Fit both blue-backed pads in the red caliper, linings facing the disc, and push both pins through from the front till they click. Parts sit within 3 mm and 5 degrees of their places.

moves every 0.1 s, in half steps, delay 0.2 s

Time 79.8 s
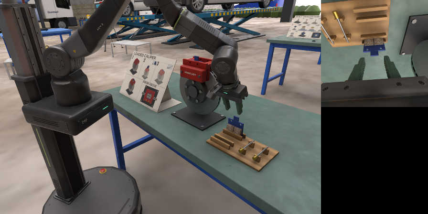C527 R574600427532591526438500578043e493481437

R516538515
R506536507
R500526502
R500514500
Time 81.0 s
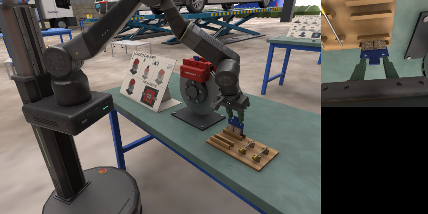C527 R578610430532591526438500578024e498489438

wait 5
R498488499
R496472501
R497446503
R494422508
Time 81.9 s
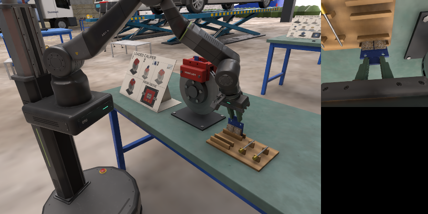C527 R578608430532591526438500578024e498488439

R489402515
R486390524500500500500
R484384533499500502500
R481384538
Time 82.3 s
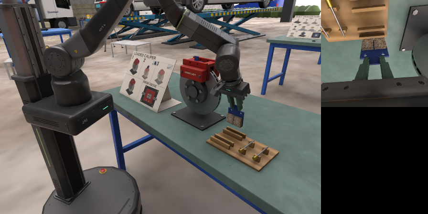C527 R577592433532591526438500578024e489475442

R479386540
R477386541500500500500
R477384539499500502500
R477384541
